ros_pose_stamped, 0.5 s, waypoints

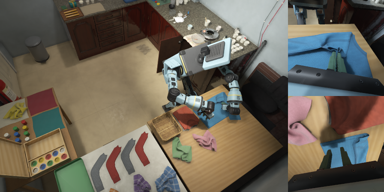R 586 -182 875, -1 15 -99, -100 -9 0, 28. L 518 119 799, -73 28 -62, 37 93 0, 4. Base. Camera 1033 -1070 2361, -50 27 -83, 44 90 3
right_pose: {position: {x: 0.5861, y: -0.1822, z: 0.8748}, orientation: {x: -0.736, y: 0.673, z: 0.056, w: 0.050}}
right_gripper: {position: 0.0276}
left_pose: {position: {x: 0.5182, y: 0.1188, z: 0.7990}, orientation: {x: -0.168, y: -0.885, z: -0.080, w: 0.426}}
left_gripper: {position: 0.0040}
base: {forward: 0.0000, left: 0.0000, turn_left: 0.000}

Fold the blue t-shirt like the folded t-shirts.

right_pose: {position: {x: 0.5863, y: -0.1822, z: 0.8745}, orientation: {x: -0.736, y: 0.673, z: 0.056, w: 0.046}}
left_pose: {position: {x: 0.5236, y: 0.1186, z: 0.7985}, orientation: {x: -0.164, y: -0.894, z: -0.073, w: 0.411}}
left_gripper: {position: 0.0038}
base: {forward: 0.0001, left: 0.0000, turn_left: 0.000}
